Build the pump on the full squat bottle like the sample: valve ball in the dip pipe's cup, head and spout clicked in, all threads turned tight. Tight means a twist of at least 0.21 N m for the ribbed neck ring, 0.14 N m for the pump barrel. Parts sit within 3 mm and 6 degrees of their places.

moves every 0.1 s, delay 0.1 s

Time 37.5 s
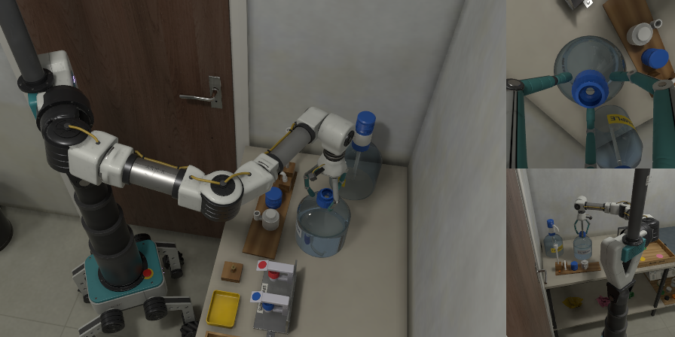C550 R557824494500600500480500598070t500459699i536521699m464521700e481748441

hold
hold
R498497500t500504500i496497500m504497500
R498497500500501499500
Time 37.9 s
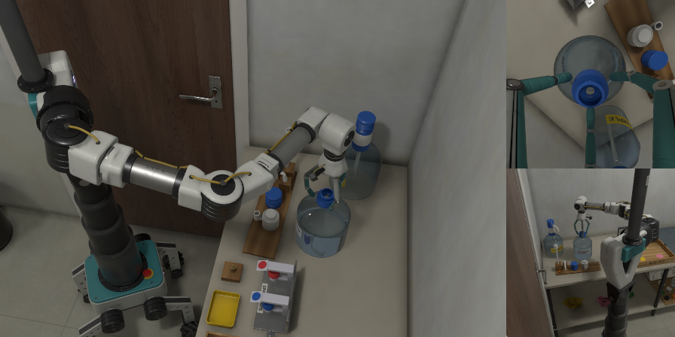C550 R557824494500600501478499598069t500459699i536521699m464521700e481748441

Rt500504500i496497500m504497500
Rt500504500i495498500m505498500
R498498500500501500500t500504500i495498500m505498500
Rt500504500i495498500m505498500
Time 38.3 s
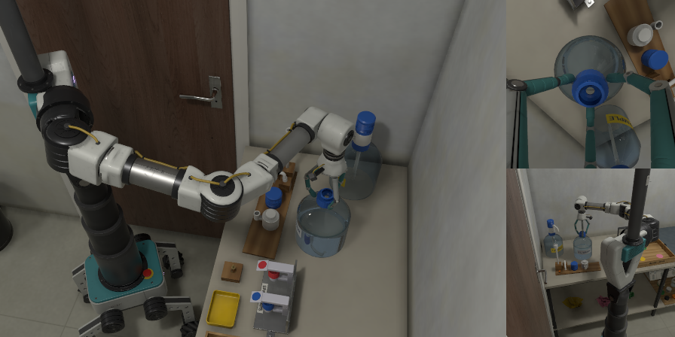C550 R557824494500600501479499598059t500464699i531518700m469518700e481748440

R498498501500502500500t500500501i499499500m501499500
R498498501500505500500t500508498i489493497m512493497
R498499501500517500500t500518496i478487493m523486493
R499499500500530500500t500525493i469483489m531482489e501499502
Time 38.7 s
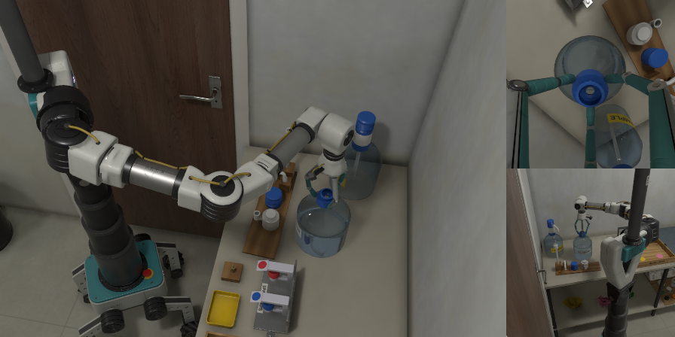C550 R557824494500600501481499598056t500465700i529516700m470517700e481748440

R498499501500546500500i470484490
R498498501500558500500
R498498501500565500500t500522494i470483490m530482490
R498498501500568500500
